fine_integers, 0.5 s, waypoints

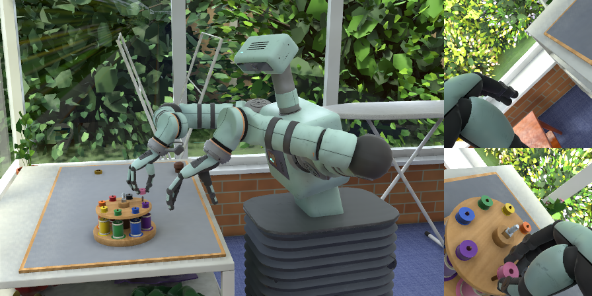R 537 5 130, 0 0 -100, 100 8 0, 13, tips 13 26 105, 21 52 106, 5 51 105. L 452 360 212, 0 0 -100, -100 0 0, 81, tips 13 10 103, 18 -89 104, 3 -90 105. Base. Camera 651 1472 634, -22 -94 -25, -97 23 0
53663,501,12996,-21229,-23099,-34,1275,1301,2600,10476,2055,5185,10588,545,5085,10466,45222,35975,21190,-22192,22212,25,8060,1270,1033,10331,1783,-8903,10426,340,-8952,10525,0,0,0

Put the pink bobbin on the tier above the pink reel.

53643,579,10969,-21226,-23104,-30,44,1526,3907,10071,1883,4300,10307,520,4641,10278,45211,35964,21198,-22188,22207,29,8060,1267,1033,10331,1783,-8903,10426,341,-8952,10525,-12,-9,-5
